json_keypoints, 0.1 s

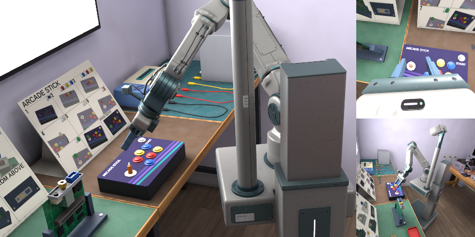R 122 485 158, 12 59 -80, 98 -20 1, 53. Base. Camera -1238 284 867, 90 3 -43, -1 -100 -9
{"arm": {"points": [107.3, 414.3, 253.9, 86.2, 491.7, 157.5, 157.6, 477.4, 157.9]}, "base": [0.0, 0.0, 0.000]}

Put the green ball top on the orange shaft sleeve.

{"arm": {"points": [164.8, 417.6, 271.7, 146.9, 488.6, 169.9, 217.2, 469.4, 170.3]}, "base": [-0.1, 0.0, 0.000]}
